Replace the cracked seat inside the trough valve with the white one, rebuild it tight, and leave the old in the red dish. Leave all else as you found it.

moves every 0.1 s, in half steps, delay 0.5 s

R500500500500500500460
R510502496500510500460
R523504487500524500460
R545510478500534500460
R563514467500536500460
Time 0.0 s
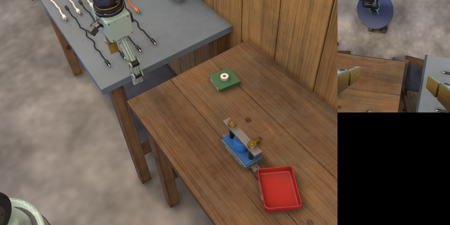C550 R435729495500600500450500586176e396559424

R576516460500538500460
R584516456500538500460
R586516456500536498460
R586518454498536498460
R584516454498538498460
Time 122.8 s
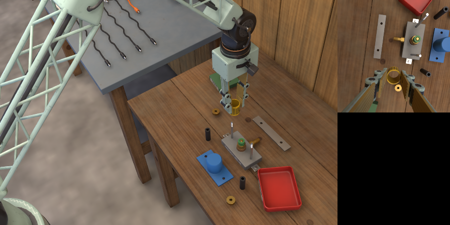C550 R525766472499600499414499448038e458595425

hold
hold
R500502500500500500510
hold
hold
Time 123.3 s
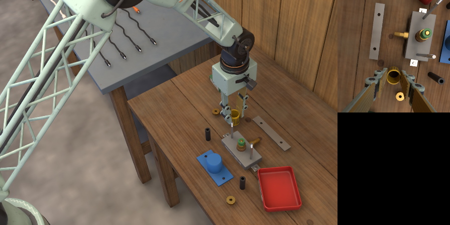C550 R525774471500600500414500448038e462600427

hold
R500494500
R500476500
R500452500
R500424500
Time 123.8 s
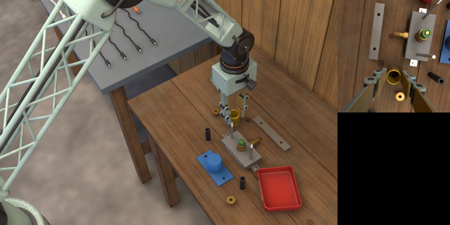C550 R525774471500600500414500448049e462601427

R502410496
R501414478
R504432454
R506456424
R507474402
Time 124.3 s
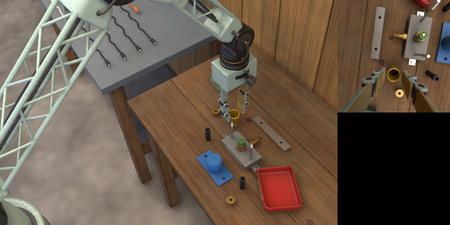C550 R525765471500600500414500448049e458595424

R507494392
R507510398
R506534416
R505554440
R503570470
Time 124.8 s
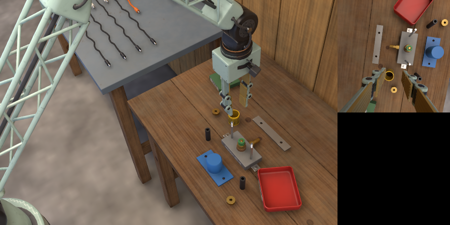C550 R526750457500600501414501448049e453583412

R502566490
R498552500
R498532500
hold
hold
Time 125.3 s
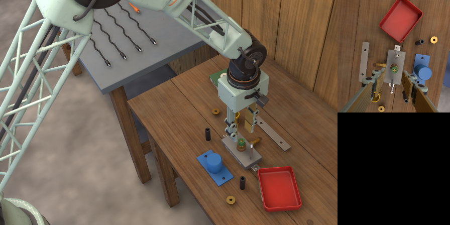C550 R528759438500600501414500448049e459585403

hold
hold
R500502500500500500465
hold
hold
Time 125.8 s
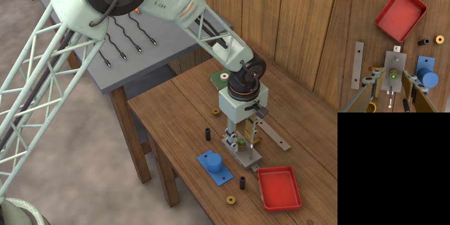C550 R527767438500600500414500448049e463589406

hold
hold
hold
R500502500
R500490500
R500472500
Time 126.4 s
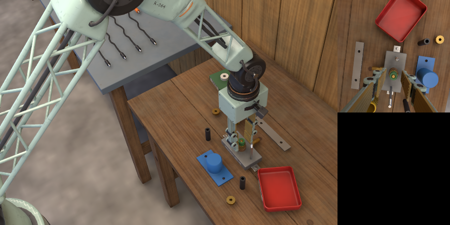C550 R527767438500600500414500448025e463589406

R500448502500500500490
R498430502
R489428515
R477442531
R463468556
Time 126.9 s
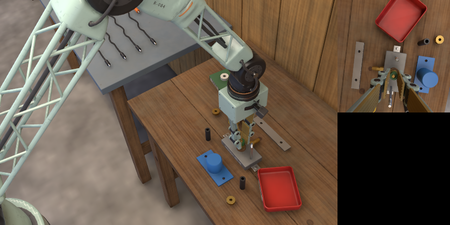C550 R527764438500600500414500448021e461587405

R451490574
R442508585
R440520587
R448538577
R457556564
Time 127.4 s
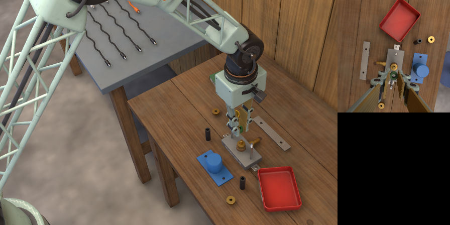C550 R524750442500600500414501448020e452579405

R472578541
R487592519
R498592504
R502580500
R500558498
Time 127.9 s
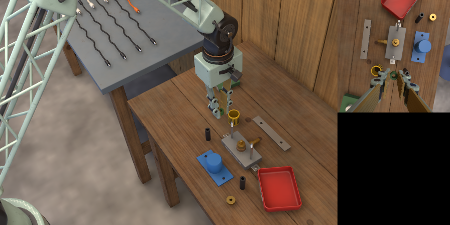C550 R510754463500600498414500448020e447582420

R500538498
R500518500
R500508500
hold
hold
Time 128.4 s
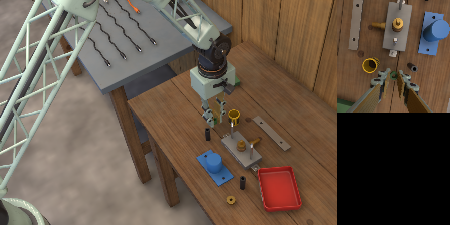C550 R507776467499600500414499448020e455595427

R500502500500500500520
hold
hold
hold
hold
hold
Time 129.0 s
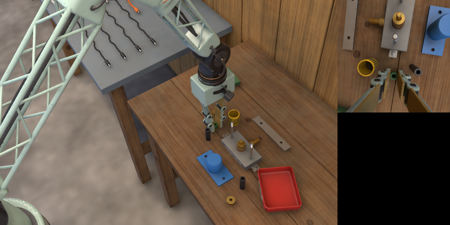C550 R507779467500600500414500448020e456596428

R500498500
R500482500
R500460498
R502434496
R509422486
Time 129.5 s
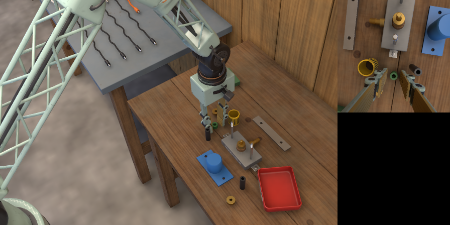C550 R507779467500600500414500448040e456596428

R524428467
R537442444
R549458428
R554470419
R558484419
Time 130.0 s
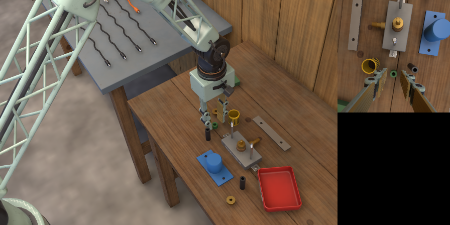C550 R508767466501600500414501448041e451588423

R554498423
R543520438
R530542457
R515558477
R506558492
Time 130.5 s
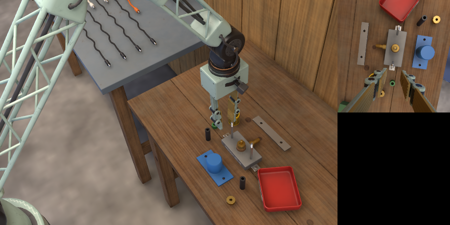C550 R519757450500600501414500448041e454583409

R500544500
R500528502
hold
R498504500
hold
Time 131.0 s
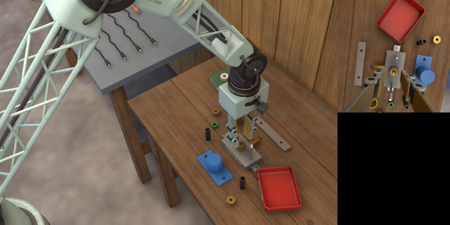C550 R527765438499600501414499448041e463589405

hold
R502500502500500500478
hold
R500500500
hold
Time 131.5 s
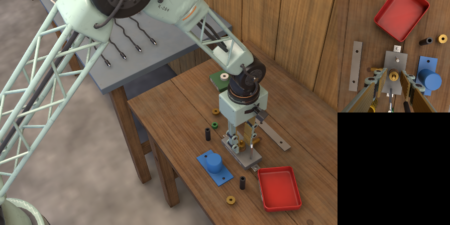C550 R527771438500600500414500448041e465591406

hold
hold
R500496500
R500480500500500500490
R500456500
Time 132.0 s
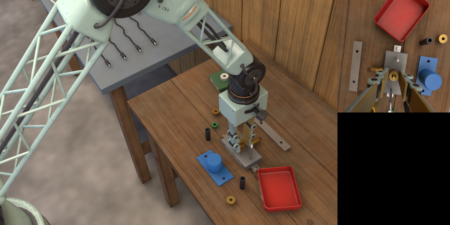C550 R527770438500600500414500448026e465591406

R500426500
R496412502
R482420505
R462444510
R431478517
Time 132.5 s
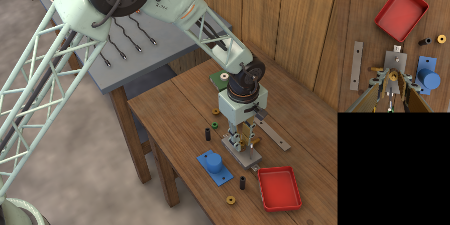C550 R527766438500600500414500448026e462588405

R409502524
R395520527
R395528527
R397538525
R405552525
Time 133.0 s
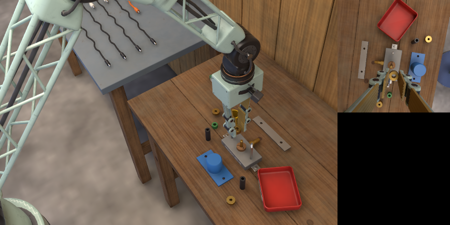C550 R520750440501600500414501448025e450577403

R425570520
R449584512
R476590507
R494576500
R502554500
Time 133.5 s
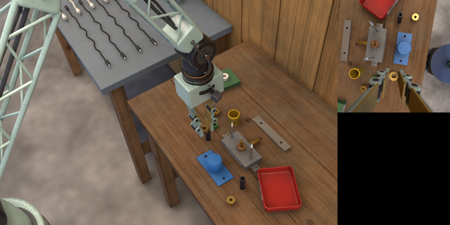C550 R493758446502600500414501448025e440574411

R500532500
R500514500
hold
hold
R500500500
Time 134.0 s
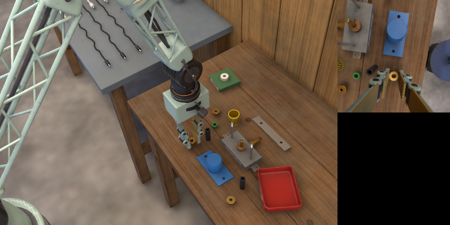C550 R486778448499600500414499448025e449585421

hold
hold
hold
R502500500500500500520
hold
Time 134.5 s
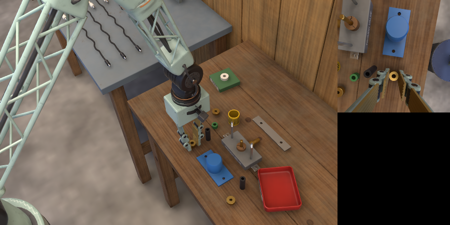C550 R486779448500600500414500448025e450586421

hold
hold
hold
hold
R500498500
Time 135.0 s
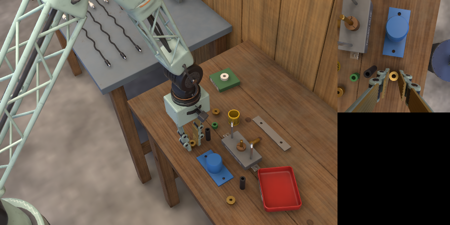C550 R486779448500600500414500448032e450586421

R500482500
R500458500
R504428498
R516412495
R543412488
R573426481
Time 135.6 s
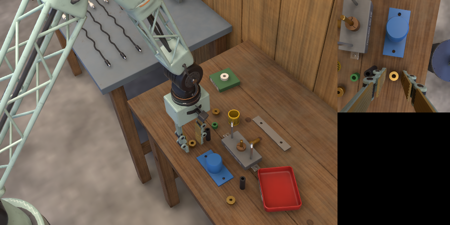C550 R486778448500600500414500448046e449585421

R595444475
R603454473
R609462473
R607472473
R595494475
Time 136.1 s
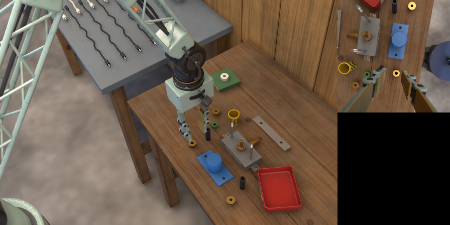C550 R495758446500600501414501448046e441574410

R577522480
R547560488
R522588493
R506598498
R500588500
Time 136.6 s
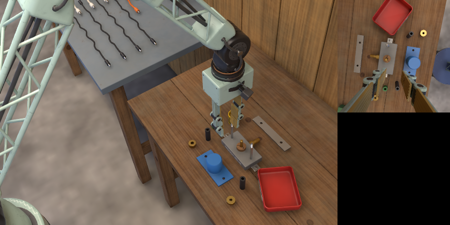C550 R523749439498600501414499448046e451578402

R500564500
R498540500
R498518500
hold
hold
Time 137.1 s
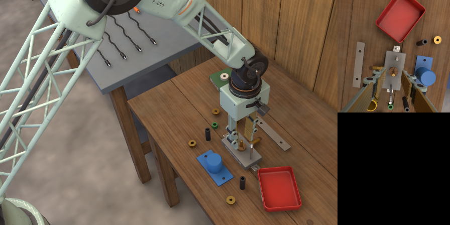C550 R528768438498600500414499448046e464590406

R500504500500500500490
R500504500500500500490
R500504500500500500490
R500504502500500500485
hold
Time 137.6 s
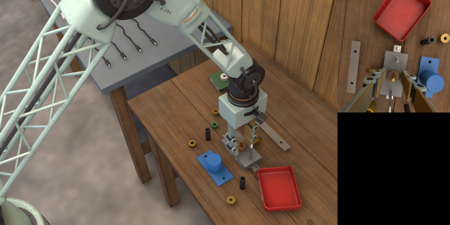C550 R527773438500600500414500448046e466593407

hold
R500504500
R500504500
R500502500
R500488500
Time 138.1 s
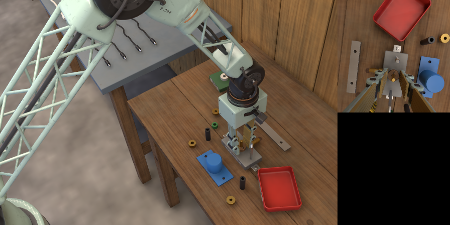C550 R527773438500600500414500448031e466593407

R500468500500500500490
R500438500
R500418500
R504410496
R509418488
R522442465
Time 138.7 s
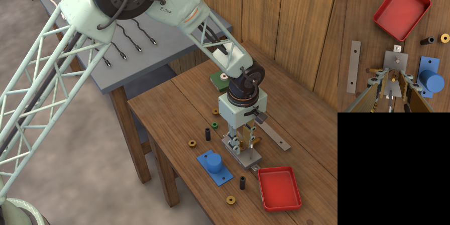C550 R527770438500600500414500448030e464591407

R535468442
R548494422
R556510413
R558518409
R558522409
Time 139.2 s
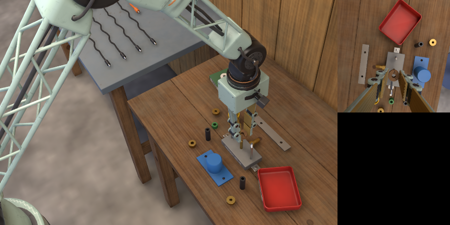C550 R529751436501600500414501448030e456580400

R554530413
R550542420
R539562440
R524572461
R511566481
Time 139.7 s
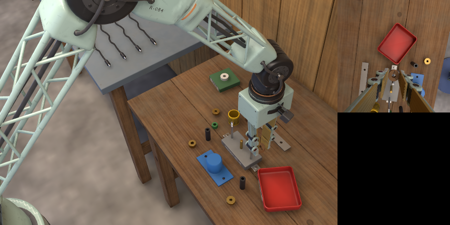C550 R542751415499600501414499448030e465584387

R504546494
R500522500
R498508502
hold
hold
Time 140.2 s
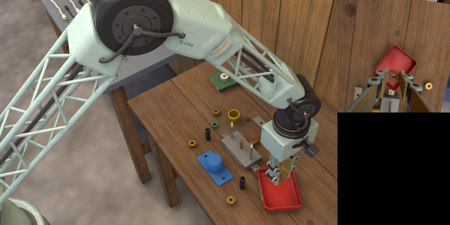C550 R552767399499600501414499448030e476594381

R500512500
R500526500
R500536500
R500534500
R500526500
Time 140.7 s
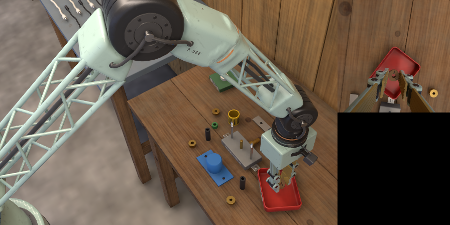C550 R552770399500600500414500448030e477595382

R500522500
hold
R500504500
hold
hold
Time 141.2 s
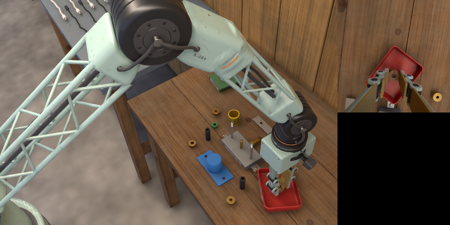C550 R552776399500600500414500448030e481600382

R500502500500500500517
hold
hold
hold
hold
hold
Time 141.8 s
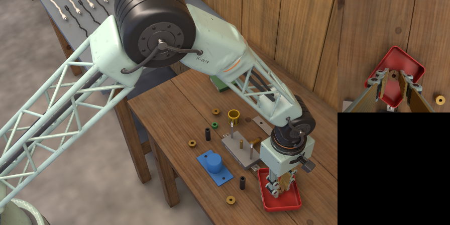C550 R552778399500600500414500448030e482600382

R500492500
R500470500
R500440500
R500410500
R498398504
R496402510
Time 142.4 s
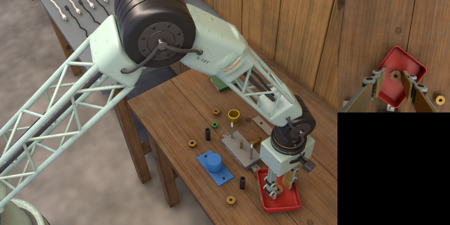C550 R552778399500600500414500448048e481600382

R494424532
R485450563
R478476591
R475494607
R473504611
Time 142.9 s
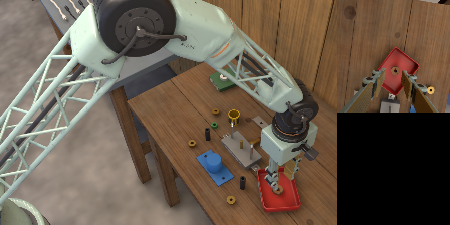C550 R552756400501600500414501448048e471588380

R471508611
R473508611
R473506611
R473504611
R471506609
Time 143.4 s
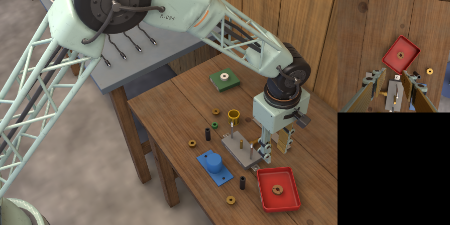C550 R547749419500600499414500448048e464585393

R473508611
R471508611
R473506611
R471506611
R473506611
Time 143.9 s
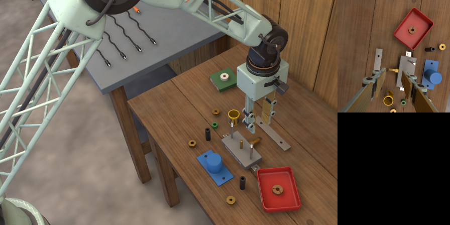C550 R539751451500600499414499448048e461589410

R473506611
R473506609
R473508611
R473508609
R473512609
